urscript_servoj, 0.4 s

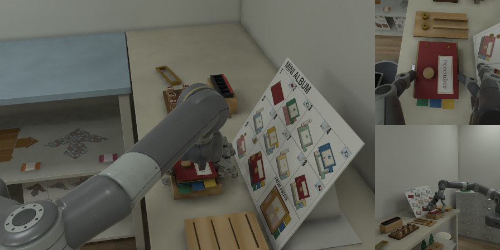R joints 41 82 98 95 -87 90 19, 611 211 60, -7 50 -87, 99 14 0, 99, tips 0 -63 176, 30 100 175, 0 59 178, -30 95 177. Torso joints 654. Base. Camera 612 -726 746, -1 86 -52, 100 0 -3
servoj([0.7174, 1.4230, 1.7135, 1.6529, -1.5122, 1.5665, 0.3278])
rq_move(90)
set_thumb([0.000, -0.063, 0.176])
set_index([0.030, 0.100, 0.175])
set_middle([0.000, 0.059, 0.178])
set_ring([-0.030, 0.095, 0.177])
set_torso([0.654])
set_base([0.000, 0.000, 0.0000])

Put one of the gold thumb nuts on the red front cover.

rq_move(67)
set_thumb([0.000, -0.069, 0.176])
set_index([0.030, 0.115, 0.166])
set_middle([0.000, 0.067, 0.178])
set_ring([-0.030, 0.116, 0.164])
set_base([0.000, 0.000, 0.0002])
